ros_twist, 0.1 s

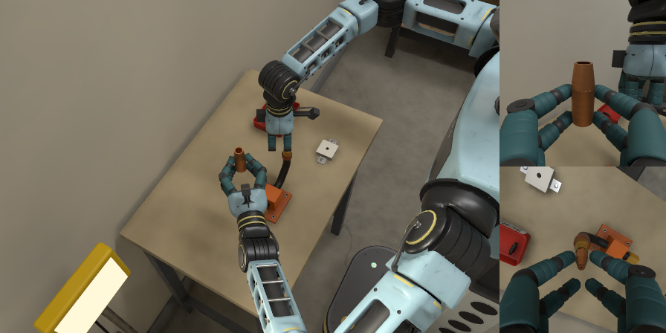R 472 3 983, 0 0 -100, -48 88 0, 15, tips 18 -16 131, 19 16 131, -19 10 128, -19 -11 129. L 500 141 1048, 64 -77 0, -77 -64 0, 19, tips 18 18 130, 19 -17 130, -19 -18 130, -19 18 130. Base. Camera 162 584 1904, 31 -44 -84, -86 -50 -6

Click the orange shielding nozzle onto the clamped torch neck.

right_twist: {linear: {x: -0.034, y: 0.021, z: 0.002}, angular: {x: 0.03, y: -0.04, z: 2.12}}
right_gripper: {position: 0.018}
right_thumb: {thumb_x: 0.000, thumb_y: 0.000, thumb_z: 0.000}
right_index: {index_x: 0.000, index_y: 0.000, index_z: 0.000}
right_middle: {middle_x: 0.000, middle_y: 0.011, middle_z: 0.005}
right_ring: {ring_x: 0.000, ring_y: -0.011, ring_z: 0.005}
left_twist: {linear: {x: 0.000, y: 0.000, z: 0.000}, angular: {x: 0.00, y: 0.00, z: 0.00}}
left_gripper: {position: 0.004}
left_thumb: {thumb_x: 0.000, thumb_y: 0.000, thumb_z: 0.000}
left_index: {index_x: 0.000, index_y: 0.000, index_z: 0.000}
left_middle: {middle_x: 0.000, middle_y: 0.000, middle_z: 0.000}
left_ring: {ring_x: 0.000, ring_y: 0.000, ring_z: 0.000}
cmd_vel: {linear: {x: 0.000, y: 0.000}, angular: {z: 0.00}}
